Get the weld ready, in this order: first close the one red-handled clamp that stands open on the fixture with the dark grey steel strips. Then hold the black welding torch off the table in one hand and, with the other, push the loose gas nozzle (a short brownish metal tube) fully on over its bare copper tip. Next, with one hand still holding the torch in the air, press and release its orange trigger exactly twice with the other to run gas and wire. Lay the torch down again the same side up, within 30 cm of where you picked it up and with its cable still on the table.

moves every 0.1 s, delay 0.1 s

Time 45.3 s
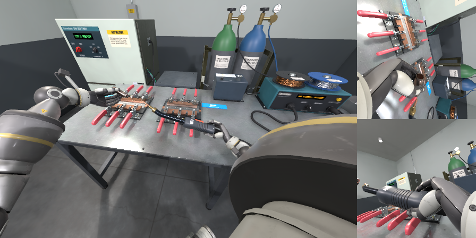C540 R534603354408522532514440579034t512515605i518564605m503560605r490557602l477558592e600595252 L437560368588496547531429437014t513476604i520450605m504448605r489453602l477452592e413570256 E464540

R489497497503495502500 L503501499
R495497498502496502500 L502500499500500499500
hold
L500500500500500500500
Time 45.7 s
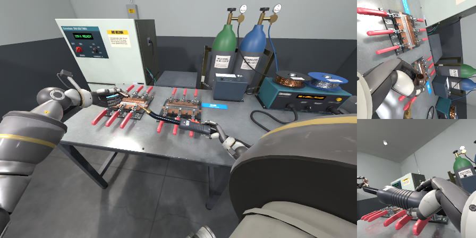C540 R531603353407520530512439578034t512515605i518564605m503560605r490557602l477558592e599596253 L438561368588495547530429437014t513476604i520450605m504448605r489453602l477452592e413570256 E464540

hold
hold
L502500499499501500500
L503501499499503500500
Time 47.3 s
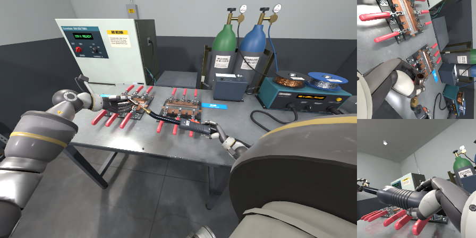C540 R531603353407520530512439578034t513515604i518564605m503560605r490557602l477558592e599596253 L451569364594501533522424439014t514476604i520450605m504448605r490453602l477452592e416571258 E464540

L506503497
L504502497
Rt507544479i499475492r500499500l500501500
hold
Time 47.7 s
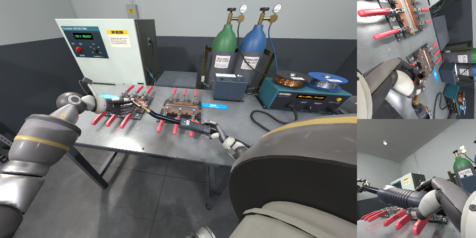C540 R531603353407520530512439578034t514515604i518564605m503560605r489557603l477557592e599596253 L453570363594501533522423440014t514476604i520450605m504448605r490453602l477452592e416573257 E464540

L500499500
hold
Rt506544479r499500500l500498500
hold
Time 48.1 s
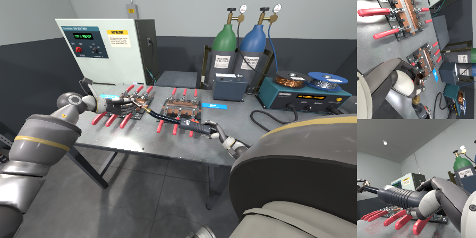C540 R531603353407520530512439578034t514515604i517564605m502560605r489557603l477558592e599595253 L453570363594501533522423439014t514476604i520450605m504448605r490453602l477452592e416572257 E464540

hold
Rr501500500l499501500 L501499501501499500500
Rr501497499 L503499501
L503500501501500499500
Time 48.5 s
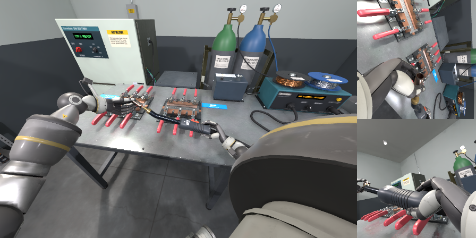C540 R531603353407520530512439578034t513515604i516564605m502560605r489557603l477558592e599595253 L453570363594501534522424439014t514476604i520450605m504448605r490453602l477452592e416573257 E464540

L502500501
hold
hold
hold
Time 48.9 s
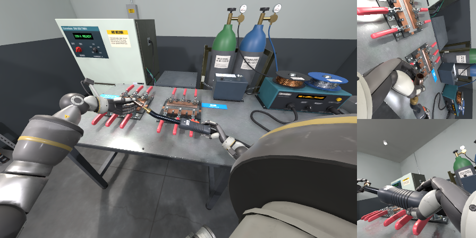C540 R531603353407520530512439578034t513515604i516564605m502560605r489557603l477558592e599595253 L454570364594500533522424438014t514476604i520450605m504448605r490453602l477452592e417573257 E464540

hold
L501501499500500501500
L502502498501500502500t501470487i497516493m499512495
L504502498
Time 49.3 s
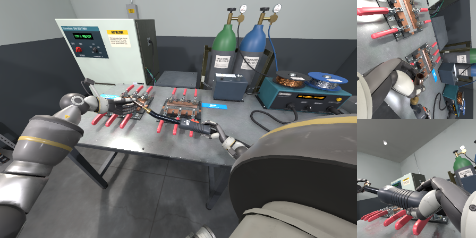C540 R531603353407520530512439578034t513515604i516564605m502560605r489557603l477558592e599595253 L454571363594501533523425438014t514476604i520450605m504448605r490453602l477452592e417573257 E464540

L505502497
L506502496501499501500
L506503496501498501500
L507503495501498500500
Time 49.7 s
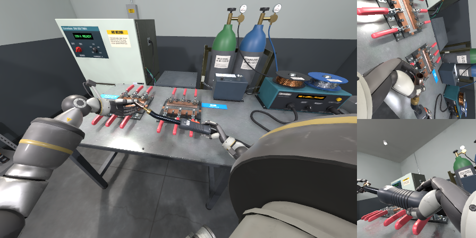C540 R531603353407520530512439578034t513515604i517564605m502560605r489557603l476558592e599595253 L456571362594502535525426437014t515476604i520450605m502449605r490455601l477452592e416575255 E464540

R498498500 L507503495501499501500
L508503496501499502500m502510496r500502499
L508503496502499502500
L509503495502500503500
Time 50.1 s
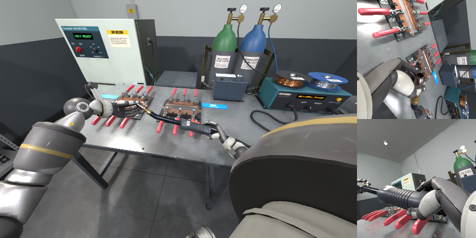C540 R531603353407520529511439578034t512515604i517564605m502560605r489557602l476558592e599595253 L458572361593503537528428436014t516476604i520450605m503449605r490455601l477452592e416577253 E464540

L509502495501500504500t498470487i497517493m501510495r501501500
L508502496501500504500
L506502496502500503500
L508503496501501502500
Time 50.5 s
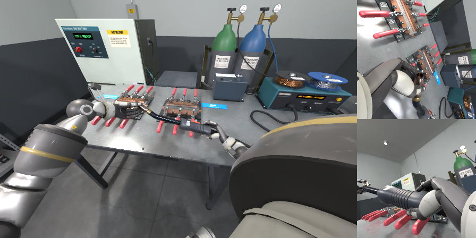C540 R531603353407520529511439578034t512515604i517563605m502560605r489557602l476558592e599595253 L460573359592507538532432435014t515475604i520449605m503448606r490454601l477452592e415578252 E464540

L509503496i496518492m501512494
L510504495499502501500
L511505495
Rt506545480i500478494m501488496r501497499 L511505496
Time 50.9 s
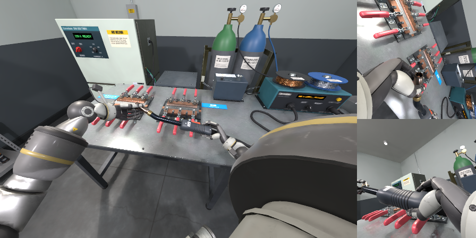C540 R532604353406520529511439578034t511514604i517562605m502559605r489556602l476558592e600595254 L461574358593509537533432434014t516475604i514449605m504449605r490454601l477452592e415578251 E464540

L510504496
L509503497499501500500t496471487i503518493r500501500
hold
hold
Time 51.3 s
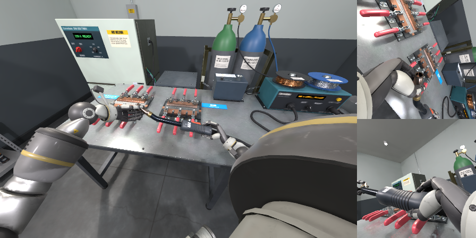C540 R532603353406520529511439578034t508514604i516562605m502559605r490556602l476558592e600595254 L462575357593510537533432435014t516475604i517449605m504448605r490453601l477452592e415579251 E464540

hold
L506501500499501499500
L503500501499501498500t495472487r500503499
L501499503499501497500
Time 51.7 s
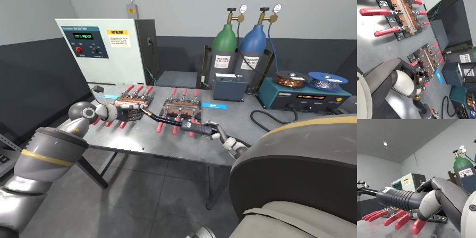C540 R532603353406519529512439578034t508514604i516562605m502559605r490556602l476558592e599595253 L462575358593509536532431435014t515475604i518449605m504448605r490453602l477452592e415578251 E464540

L499499503498501496500
L498498503498501496500
L496498503499500496500
L495497503499500496500
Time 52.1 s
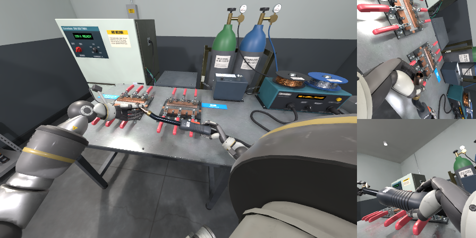C540 R531603353406519530512439578034t509514604i516562605m502559605r490556602l477558592e599596253 L460574359594504535527427437014t514475604i518450605m504448605r490453602l477452592e416578252 E464540

L495497503499500497500
hold
hold
hold
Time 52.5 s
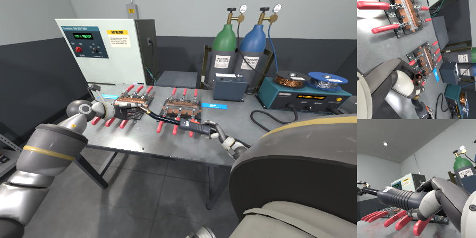C540 R530603353407519530512439578034t509514604i516562605m502560605r490556602l477558592e599596253 L459574360594502535525426438014t512475604i518450605m504447605r490453602l477452592e416577253 E464540

L500499499500501501500
L503500499500503503500
L505501499500504504500
L506501499499504504500
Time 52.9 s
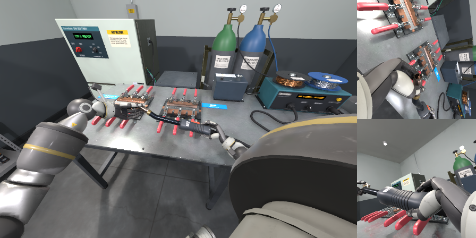C540 R531603354407520530512439578034t509514604i516562605m502560605r490556602l477558592e599596253 L460574360595506532526427437014t512475604i518450605m504447605r490453602l477452592e416576254 E464540

hold
hold
L503501499500501500500
hold
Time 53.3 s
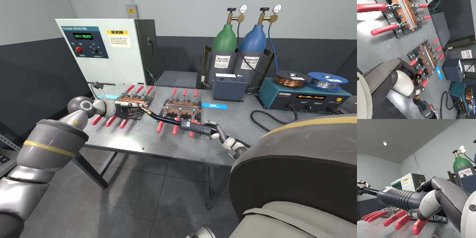C540 R531603354407520530512439578034t509514604i516562605m502560605r490556602l477558592e599596253 L461574360595508530526427437014t512475604i518451605m504447605r490453602l477452592e416575255 E464540

Lt500471488i498516493r501504498
Lt499477492i499512495m500509496r501503499
Lt499492498i500504499m500503499r500501500
Lt500500499i501500500m500499500r500499500
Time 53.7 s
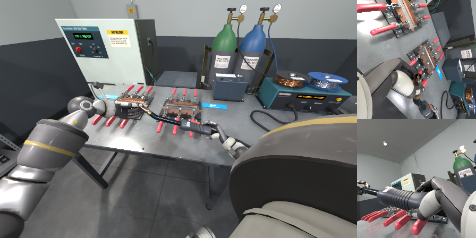C540 R531603354407520530512439578034t509514604i516562605m502560605r490556602l477558592e599596253 L461574360595508530526427437015t512476604i518450605m504447605r490453602l477452592e416575255 E464540

Lt500501500i500499500l500499500
Lm500499500r500498500l500498500
Lt499501500i500499500
Rt507545480i501478493r500496499 Lt499502500i500497500m500498500r500496500l500496500
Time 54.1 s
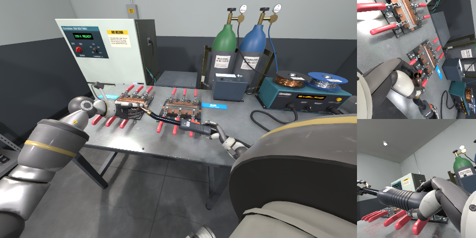C540 R531603353407520530512439578034t509514604i516562605m502559605r490556602l477558592e599596253 L461575360595508529526427437018t513478604i518448606m504445605r490451602l477451592e416575255 E464540

Lt500505500i500492500m500494500r500494500l500492500
Lt500507500i500489499m500489499r500489500l500487500
Rr500498499 Lt500509500i500488500m500486499r500484500l500487500
Lt500510500i499489500m500486499r500479499l500485500
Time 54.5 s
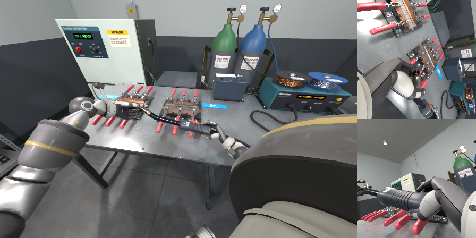C540 R531603354407520530512439578034t508514604i516562605m502559605r489556602l477558592e599596253 L462575360595508529525427437035t512484604i518437605m504434605r490440602l477439592e416575255 E464540

Lt500511500i499489500m500490500l500486499
Rm502488496r501496499 Lt501512500i500489500m500492500r500489500l500487498
Lt501512500i500489500m500492500r500492501l500490497
Lt500511500i500489500m500491500r500493501l499491496
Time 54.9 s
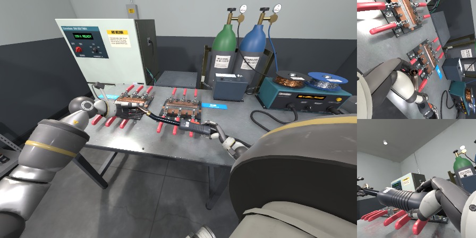C540 R531603354407521530512439578034t508514604i516562605m502560605r490556602l477558592e599596253 L462575360595508529525427437062t513498604i518424605m504422605r490422602l477422590e416575255 E464540

Lm500494500r500494500
Lt500504500
hold
hold
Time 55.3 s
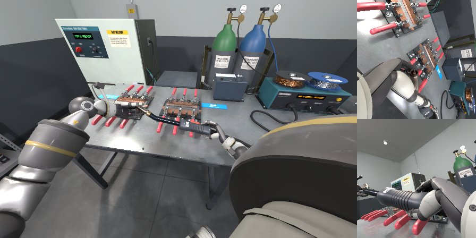C540 R531603353407521530512439578034t508514604i517562605m503560605r490556602l477558592e599595253 L462575360595508529525427437076t513505604i518416605m503416605r490416602l477419589e416575255 E464540

L499499500
hold
L499499500
L499499500
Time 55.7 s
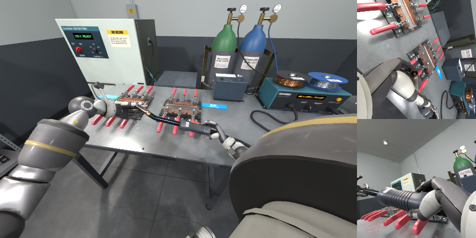C540 R531603353407521530512439578034t508514604i517562605m503560605r490556602l477558592e599595253 L461574360595508529526427437076t513505604i518416605m503416605r490416602l477419589e416575255 E464540

L499498500
L498498500
L496498501
L494497501501501501500
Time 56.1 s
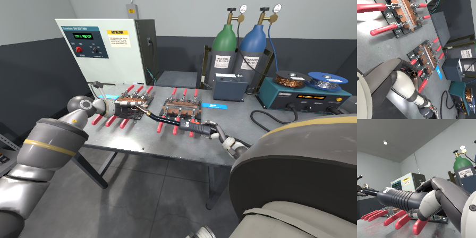C540 R531603353407521530512439578034t508514604i517562605m503560605r490556602l477558592e599595253 L460574360595508529526427437076t513505604i518416605m503416605r490416602l477419589e416574256 E464540

L490494501502501502500
L485492502502502503500
L483489502503503504500
L483486503504504506500
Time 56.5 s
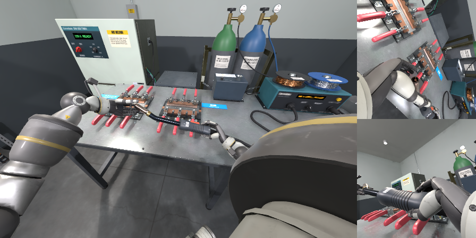C540 R531603353407521530512439578034t508514604i517562605m503560605r490556602l477558592e599595253 L454571361596511527526430434076t513505604i518416605m503416605r490416602l477419589e415571257 E464540

L486483502506505508500
L491480501507506509500
L495478501508507511500
L499477501509508512500
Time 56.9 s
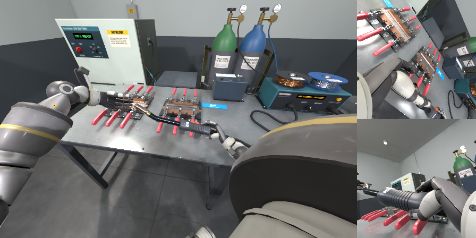C540 R531603353407521530512439578034t508514604i517562605m503560605r490556602l477558592e599596253 L450562362595522519529441424076t513505604i518416605m503416605r490416602l477419589e413564259 E464540

L504480499510508512500
L508484498510508512500e502492504
L514490496510508513500e503497503
L521496495510508513500
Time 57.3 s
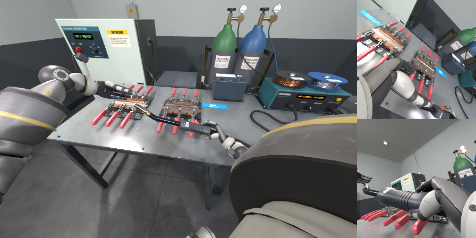C540 R531603354407521530512439578034t508514604i517562605m503560605r490556602l477558592e599596253 L453556361592538512529460413076t513505604i518416605m503416605r490416602l477419589e413560261 E464540

L526504493509508512500
L530508492509509512500
L532509491510509513500
L532509491510508513500
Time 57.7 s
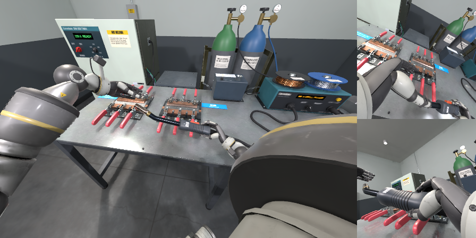C540 R531603354407521530512439578034t508514604i517562605m503560605r490556602l477558592e599596253 L466560358584554507523478405076t513505604i518416605m503416605r490416602l477419589e414562261 E464540

L532510491509508512500
L532510491509509512500
L532510491510509512500
L532510491510508512500
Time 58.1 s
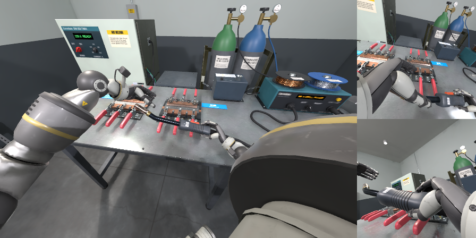C540 R531603354407521530512439578034t508514604i517562605m503560605r490556602l477558592e599596253 L480565354573569506512496401076t513505604i518416605m503416605r490416602l477419589e416564262 E464540

L533510490509508513500
L533510490509508513500
L532510491510508512500
L532510491510509512500
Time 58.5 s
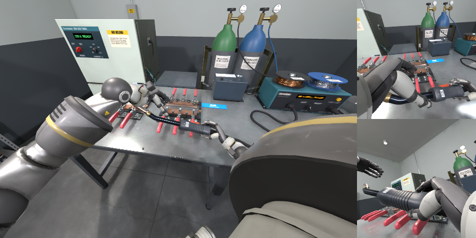C540 R531603354407521530512439578034t508514604i517562605m503560605r490556602l477558592e599596253 L494570350559580509499512401076t513505604i518416605m503416605r490416602l477419589e420564265 E464540

L532511490509509513500e513503507
Rt509545480r500497499 L532511490509508513500
L530512493510508512500e512497508
L528513495510508512500e508486510
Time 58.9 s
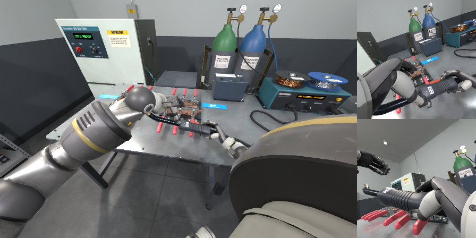C540 R531603354407521530512439578034t509514604i517562605m503560605r490556602l477558592e599596253 L507575347544589515482525405076t513505604i518416605m503416605r490416602l477419589e426564268 E464540

L524518499509508512500e506479512
L519521503509508512500e507478512
L513520506508507510500e508482510
L509518506506505508500e509491507
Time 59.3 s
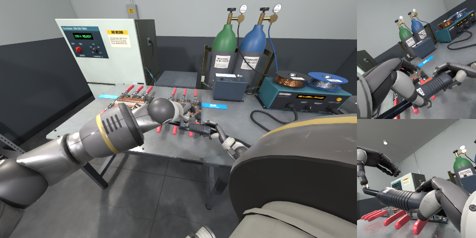C540 R531603353407521530512439578034t509514604i517562605m503560605r489556602l477558592e599596253 L516584348530593523466533412076t513505604i518416605m503416605r490416602l477419589e429555273 E464540

L506514504504504506500
L504509503503503504500
hold
L501501500
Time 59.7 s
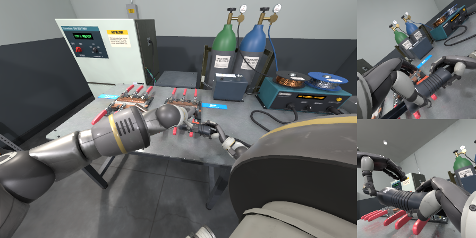C540 R531603353407521530512439578034t509514604i517562605m503559605r489556602l477558592e599595253 L517588350524593526460534415076t513505604i518416605m503416605r490416602l477419589e432555274 E464540

hold
hold
L500504501
L500510504501500499500
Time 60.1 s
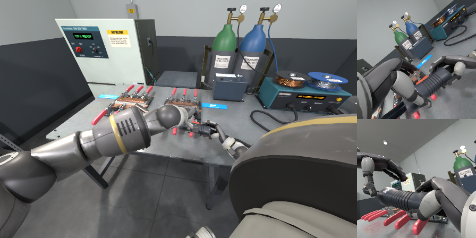C540 R531603354407521530512439578034t509514604i517562605m503559605r489556602l477558592e599596253 L518589350525593526460534415076t513505604i518416605m503416605r490416602l477419589e432555274 E464540

L501514506501501498500
L501515506500501498500
L501514505
L501512503501501499500
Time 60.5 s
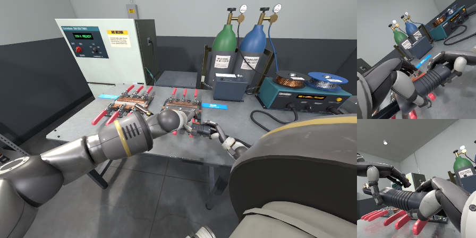C540 R531603353407521530512439578034t509514604i517562605m503559605r489556602l477558592e599595253 L518596353527593526460536415076t513505604i518416605m503416605r490416602l477419589e434559274 E464540

L500508499
L499505495
L498504492
L498504491
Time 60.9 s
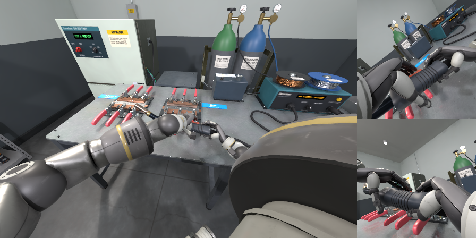C540 R531603353407521530512439578034t509514604i517562605m503559605r489556602l477558592e599595253 L518599351528592527460537416076t513505604i518416605m503416605r490416602l477419589e433562272 E464540

L499503493
L499503494
Li500504501
hold
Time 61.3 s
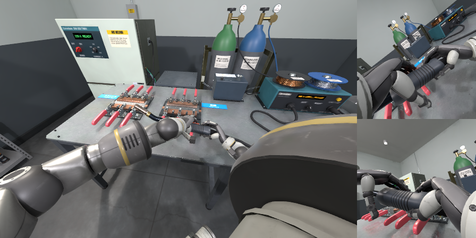C540 R531603353407521530511439578034t508513604i517561605m503559605r489556602l477558592e599595253 L517600349528592527460537416078t513505604i517413604m503415605r490416602l477419589e432563271 E464540

Li501506501
Lm500501501
Li501507502
hold
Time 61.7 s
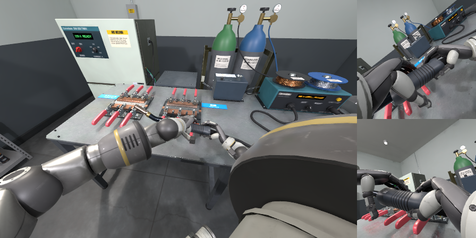C540 R531603353407521530511439578034t509513604i517561605m503559605r489556602l477558592e599595253 L517600349528592527460537416078t513505604i518414604m503416605r490416602l477419589e432563271 E464540

Li500507502
Li500508502
hold
hold
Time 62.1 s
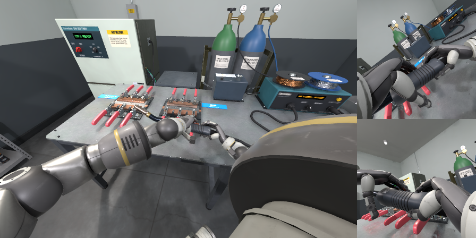C540 R531603353407521530511439578034t508513604i517561605m503559605r489556602l477558592e599595253 L517600349528592527460537416077t513505604i518415605m503416606r490416602l477418589e432563271 E464540

Li500508501
hold
hold
L500500499
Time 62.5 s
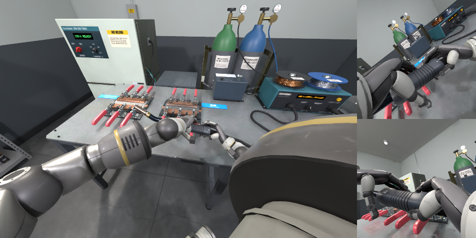C540 R531603353407521530511439578034t508513604i517561605m503559605r489556602l477558592e599595253 L517600349528592527460537416076t513505604i518416605m503416606r490416602l477418589e432563271 E464540

L501498502
L501496506
L502495508
L502495508
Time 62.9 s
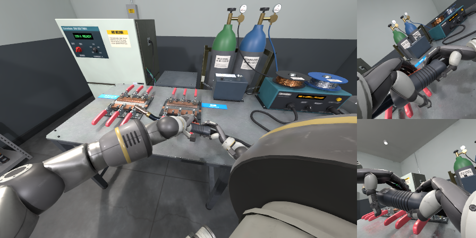C540 R531603353407521530511439578034t508513604i517561605m503559605r489556602l477558592e599595253 L518599352528592527460536416075t513505604i518419606m503416606r490416602l477418589e433562273 E464540

hold
Li500498500
Li500495499
Li500495499
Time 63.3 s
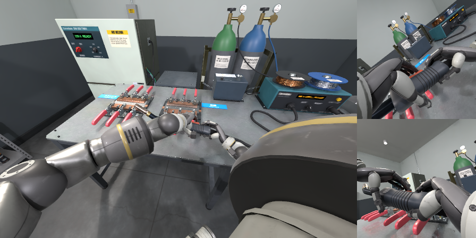C540 R531603354407521530512439578034t509513604i517561605m503559605r489556602l477558592e599595253 L518598353528592527460536416074t513505604i518420606m503416606r490416602l477418589e434561273 E464540

Li500496499
L499501497i500498500
L499503494
L499504492
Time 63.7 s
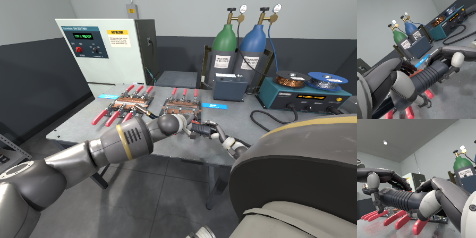C540 R531603354407521530512439578034t509513604i517561605m503559605r489556602l477558592e599596253 L518599352528592527460536416076t513505604i518416605m503416606r490416602l477418589e433562273 E464540

L499504492
L499503493
hold
L500501498i500504501
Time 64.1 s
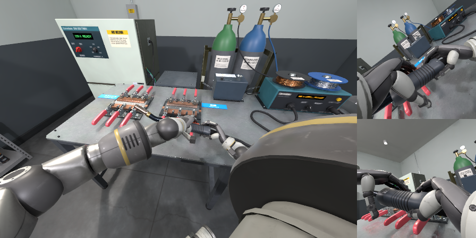C540 R531603353407521530511439578034t508513604i517561605m503559605r489556602l477558592e599595253 L518600349528592527460537416078t513505604i517413605m503416606r490416602l477418589e432563271 E464540

Li500505501m500501499
hold
Li501506501
hold
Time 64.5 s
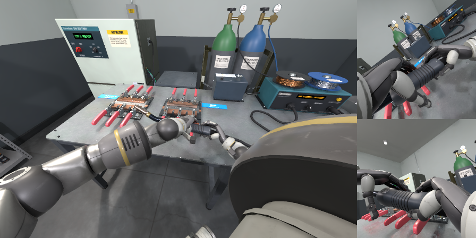C540 R531603353407521530511439578034t509513604i517561605m503559605r489556602l477558592e599595253 L518600349528592527460537416078t513505604i517414604m503416605r490416602l477418589e432563271 E464540

Li501507501
Li501507502
hold
Li501507502m500500501
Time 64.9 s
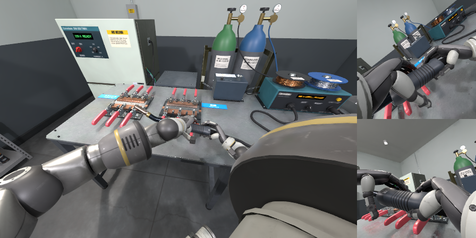C540 R531603353407521530511439578034t509513604i517561605m503559605r489556602l477558592e599595253 L518600349528592527460537416077t513505604i518415605m503416605r490416602l477418589e432563271 E464540

hold
Li500508501
Li500508502
hold
